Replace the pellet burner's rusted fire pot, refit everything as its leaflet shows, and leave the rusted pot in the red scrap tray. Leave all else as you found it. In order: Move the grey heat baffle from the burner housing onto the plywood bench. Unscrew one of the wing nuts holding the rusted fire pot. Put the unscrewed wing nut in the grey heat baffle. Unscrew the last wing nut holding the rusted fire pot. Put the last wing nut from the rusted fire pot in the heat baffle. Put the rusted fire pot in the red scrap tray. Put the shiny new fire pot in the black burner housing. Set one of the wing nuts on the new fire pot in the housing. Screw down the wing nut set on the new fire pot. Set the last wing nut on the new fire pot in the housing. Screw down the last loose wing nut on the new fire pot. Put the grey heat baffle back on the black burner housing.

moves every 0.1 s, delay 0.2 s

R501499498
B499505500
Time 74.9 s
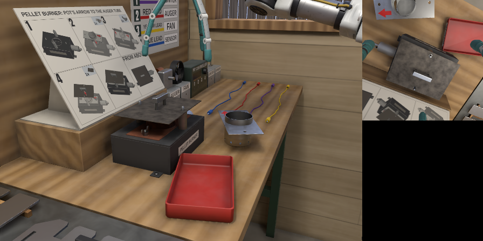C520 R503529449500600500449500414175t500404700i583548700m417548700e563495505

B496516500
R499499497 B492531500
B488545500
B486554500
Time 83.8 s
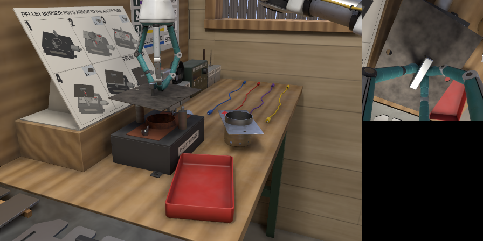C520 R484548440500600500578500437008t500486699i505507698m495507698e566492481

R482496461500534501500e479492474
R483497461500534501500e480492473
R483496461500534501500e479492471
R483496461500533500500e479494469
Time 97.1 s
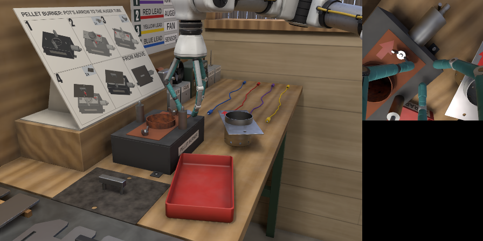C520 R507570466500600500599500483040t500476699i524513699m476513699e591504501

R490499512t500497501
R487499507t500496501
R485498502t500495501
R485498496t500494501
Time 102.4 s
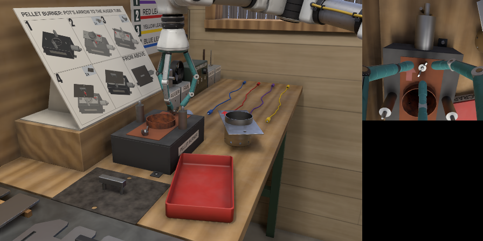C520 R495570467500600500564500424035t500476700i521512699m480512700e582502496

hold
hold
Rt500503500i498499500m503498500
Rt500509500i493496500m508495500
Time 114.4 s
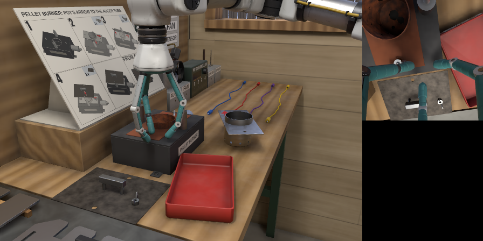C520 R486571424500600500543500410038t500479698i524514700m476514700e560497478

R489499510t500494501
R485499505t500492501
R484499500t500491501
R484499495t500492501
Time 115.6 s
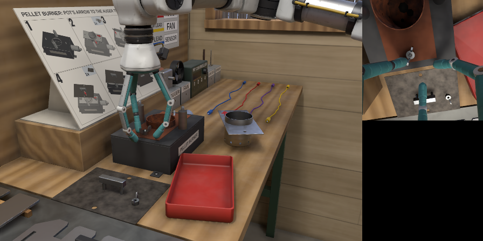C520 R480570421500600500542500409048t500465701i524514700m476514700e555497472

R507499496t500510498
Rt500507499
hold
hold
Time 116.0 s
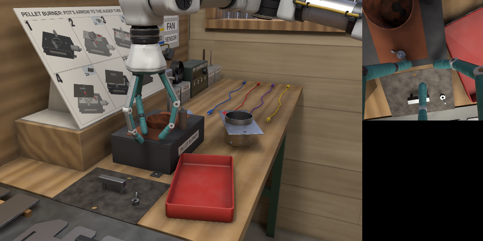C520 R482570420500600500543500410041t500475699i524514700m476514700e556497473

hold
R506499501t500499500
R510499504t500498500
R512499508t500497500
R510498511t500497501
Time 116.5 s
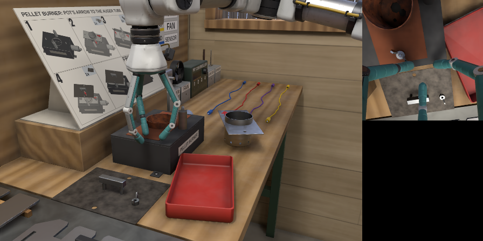C520 R482570420500600500543500409040t500476699i524514700m476514700e557497475

R506498514t500497501
R501499515t500497501
R496499514t500496501
R491499511
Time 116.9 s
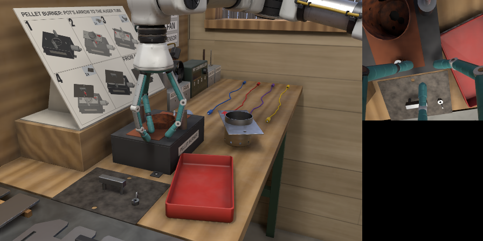C520 R485570424500600500543500410041t500475699i524514700m476514700e561497478

R487499507t500494501e495501495
R484499502t500493501e492499491
R484499496
R485498491t500495500
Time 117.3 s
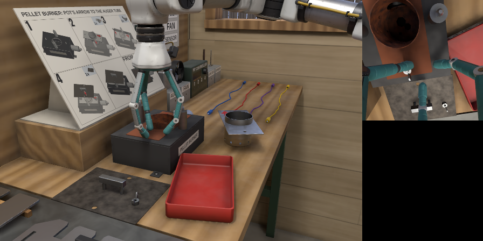C520 R483570428500600500542499409041t500474699i524514700m476514700e560498477

R489498486t500497500
R494499483
R500499482t500502500
R505499483t500505500
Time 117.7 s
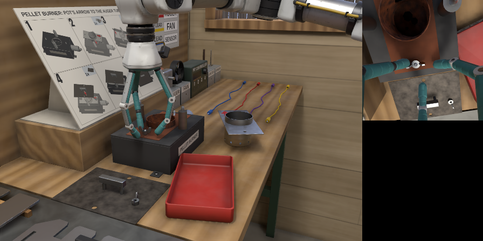C520 R478570425500600500542500409047t500466700i524514700m476514700e556498473

R509499485t500506499
R513499488t500508499
R516499493t500509499
R517498499t500509499
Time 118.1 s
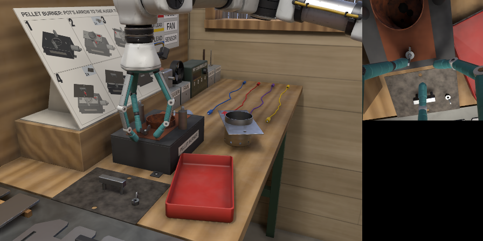C520 R479570421500600500542500409046t500467700i524514700m476514700e556497473

R515498506t500506499
R512499510
R507499514
R503499514t500498500e508499508
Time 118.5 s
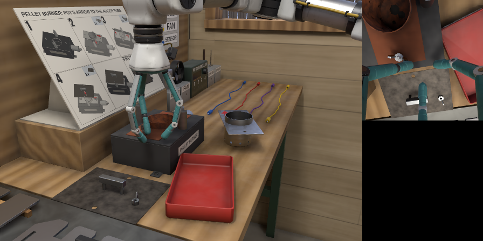C520 R484570422500600500543500410039t500477699i524514700m476514700e559497476

R497499514t500496500
R492499513t500494501
R487499508t500493501
R484499504t500491502
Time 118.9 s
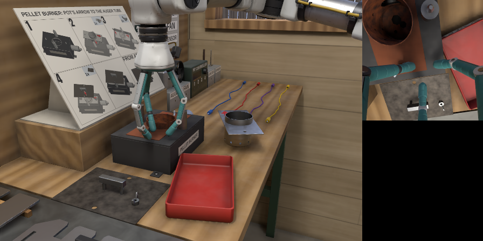C520 R485570426500600500542500409038t500479698i524514700m476514700e561497478

R484499498t500491502
R485499493t500492502
R487499488t500491502
R489500485t500491502
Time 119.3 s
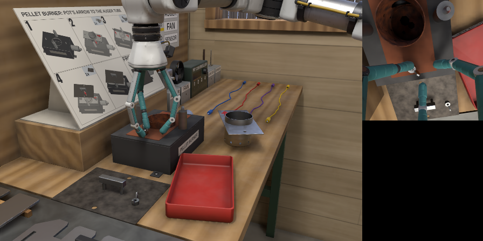C520 R481570427500600500542500409040t500476699i524514700m476514700e558498475

R496500482t500496500
R503498482t500501499
R509498484t500504499
R512498488t500507499
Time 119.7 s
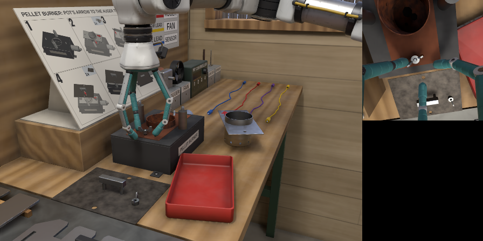C520 R478570423500600500542500409048t500463701i524514700m476514700e555498472

R515499493t500509499e507496507
R517498498t500510499
R515499505
R512499509t500501500
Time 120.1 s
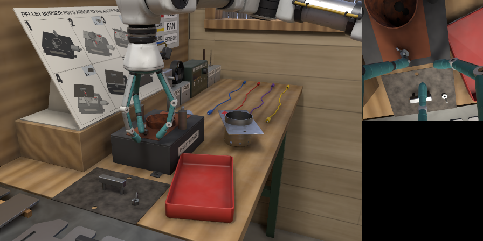C520 R482570420500600500542500409043t500472700i524514700m476514700e557496474

R507499512
R504498512t500499500
R503495507
R501491501500499500500t500503500i497499500m503498500
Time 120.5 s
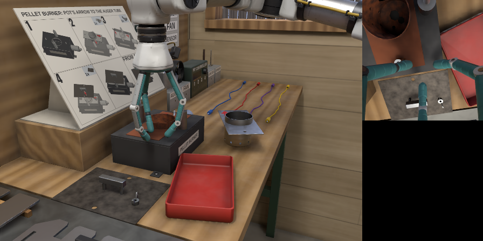C520 R485570424500600500543500409042t500473700i524514700m476514700e560497477

R496487501500494500500t500505499i495497499m505497499
R489485506500488500500t500513496i484491495m516491495
R481488514500482500500t500503499i497498499m503498499
R478492518500479500500t500496502i504502502m496502502
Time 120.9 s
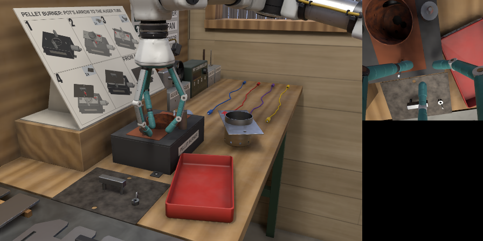C520 R485567425500600499546500411033t500477699i520512699m480511699e560496477

R483496514501483500500
Rt500497501
R498499501i501501500m499501500
hold
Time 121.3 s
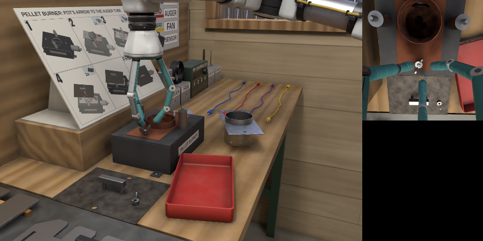C520 R478565431500600499563499423034t500476700i520511700m480511700e558497476

hold
hold
R501507499500499500500e500503501
R501515499e500507502
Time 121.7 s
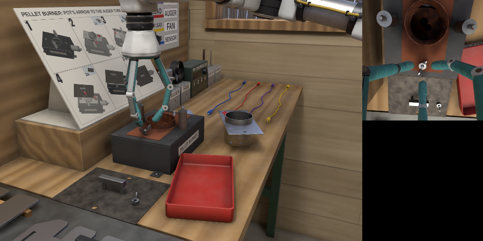C520 R478565431500600500565500424035t500476700i521512700m479512700e558497476

R501520499500498500500e500511503
R500518498e498510501
R500511498
R501505498
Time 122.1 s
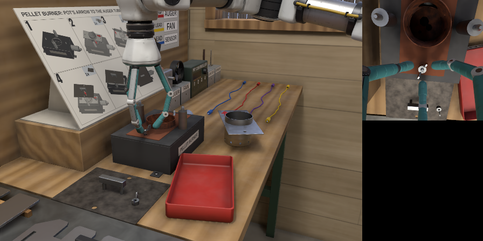C520 R478570431500600500566500425035t500476700i521512700m479512700e558499476

hold
Rt500503500i498498500m503498500
Rt500508500i493496500m507496500
Rt500504500i498499500m502499500
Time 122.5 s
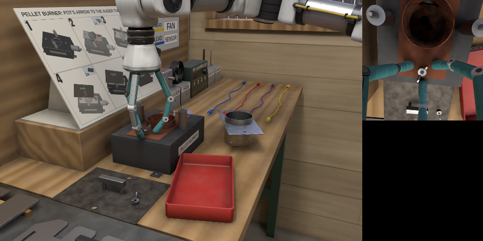C520 R478572431500600500566500425034t500477699i520512700m480512700e558500476

Rt500505499i493496498m507496498
Rt500502500i498499500m502499500
Rt500504500i497498500m503498500
Rt500504501i498499501m502498501
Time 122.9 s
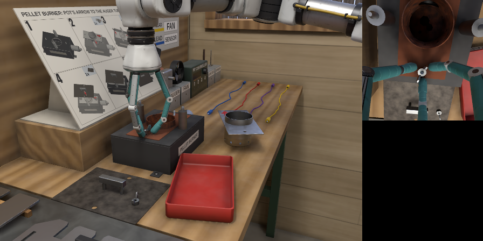C520 R478572431500600500566500425019t500484699i514508699m487508699e558500476

Rt500501500i499500500m501499500
Rt500507498i491495497m509495497
Rt500513495i484490493m516491493
Rt500516494i481488492m519489492
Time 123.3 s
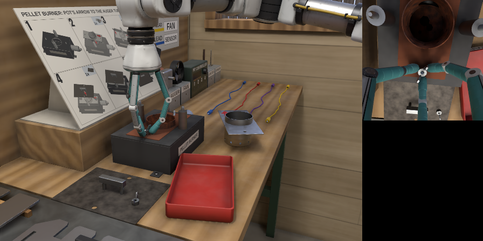C520 R478572431500600500566500425013t500487699i511507699m489506699e558500476

hold
hold
R500498499500497500500
R500497499500492500500m517491493
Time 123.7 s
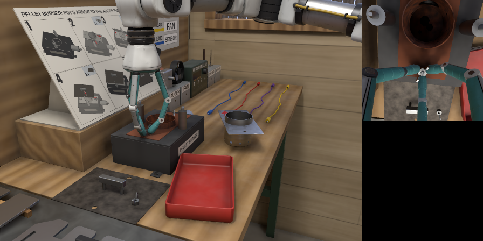C520 R478572431500600500566500425009t500489698i509507698m491504698e558500476

R500497499500488500500
R501497498500486500500
R501498498500486500500
R501497498500486500500i484487492m517492493
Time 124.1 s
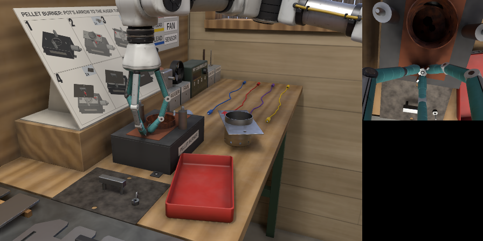C520 R478571431500600500574500433009t500489698i509507698m491505698e558500476

R500498499500487500500
R500497499500488500500
R500497499500490500500
R500495499500492500500
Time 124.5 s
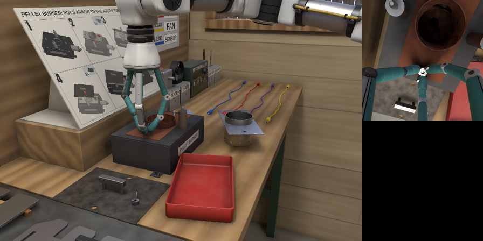C520 R478571431500600500584499445009t500489698i510506698m492505698e558501477

R501494499
R501492498
R501489498e501493499
R500487498
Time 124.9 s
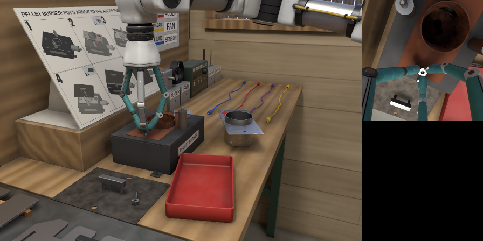C520 R478569431500600499587499451009t500489698i510506698m492505698e558501477

R500486498
R500487499
R500490499
R501494499
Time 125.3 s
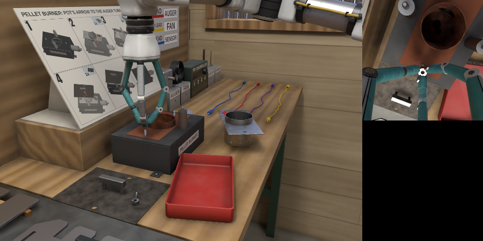C520 R478565431500600499587499451009t500489698i510506698m492505698e558498476

hold
hold
hold
R491504485501507500500
R480508471501516500500
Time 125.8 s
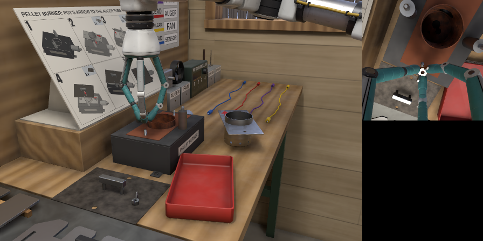C520 R478564431500600499587499451009t500489698i510506698m492505698e558498476

R470514457501524500500e469506461
R465516451500528501500i483486492m516491493e466506454
R463517448500530501500e467506448
R463516447500531501500
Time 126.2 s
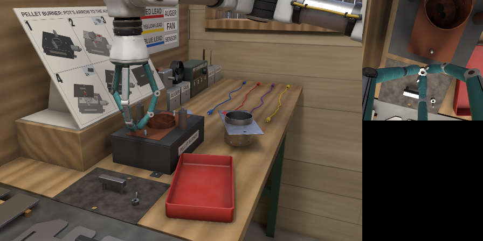C520 R468569417501600500571499429009t500489698i510506698m492505698e549499465

R464517447500531501500
R465520449500530501500
R469527456500526501500
R476533464501521501500
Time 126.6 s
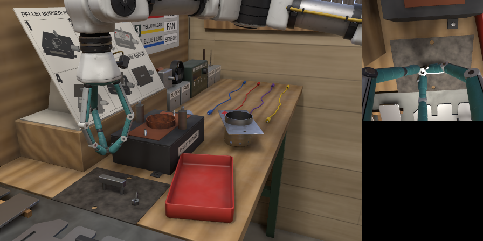C520 R457575402501600500545499411009t500489698i510506698m492505698e539503444

R485535477501513501500e489520465
R492533487500507501500
R497525495500503501500
R500518498t500510496i487490494m511493495
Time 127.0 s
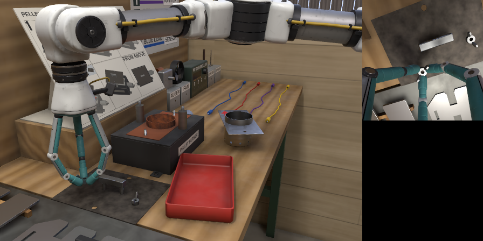C520 R450587393501600500526500404009t500489698i510506698m492505698e534509431

R501509499t500504499i495497498m504498499
Rt500499500i501500500m499500500
Rt500499500i501501500m499501500
Rt500499500i502500500m499501500
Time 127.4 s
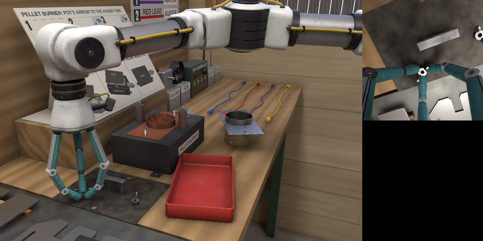C520 R450591392500600500526500403012t500487699i511507699m490506698e534512430

Rt500498500i502501500m498501500
Rt500494500i505503500m494503500
Rt500491500i507504500m491505500
Rm493504501
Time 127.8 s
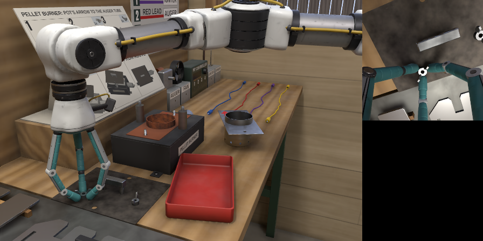C520 R450591392500600500526500403022t500482699i515509699m486508698e534512430

Ri504502501m496502501
Rt500500501m498501501
hold
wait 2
R501485500t500498500i502501500m498501500
